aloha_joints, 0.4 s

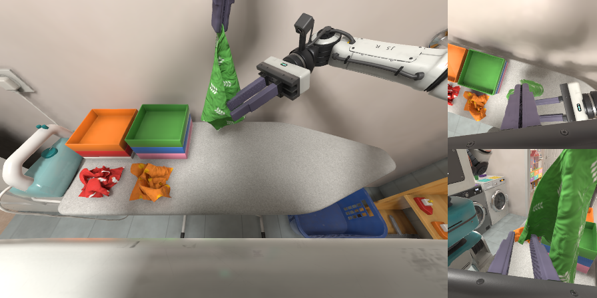R joints 93 38 -99 80 -16 75 99, 426 -20 1101, -45 82 -35, 89 41 -17, 30. L joints 135 0 -102 62 -63 100 -97, 497 8 1252, 28 13 -95, 42 -91 0, 2. Torso joints 385. Base. Head 0 55. Camera 142 0 1343, 57 0 -82, 0 -100 0
[2.352, 0.006, -1.784, 1.086, -1.106, 1.742, -1.693, 0.01, 1.629, 0.666, -1.721, 1.404, -0.275, 1.316, 1.733, 0.23, 0.385, 0.000, 0.000, 0.000, 0.001, 0.959]

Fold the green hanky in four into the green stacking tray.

[2.352, 0.006, -1.784, 1.087, -1.107, 1.742, -1.694, 0.00, 1.630, 0.667, -1.721, 1.406, -0.276, 1.314, 1.734, 0.23, 0.385, 0.000, 0.000, 0.000, -0.001, 0.958]
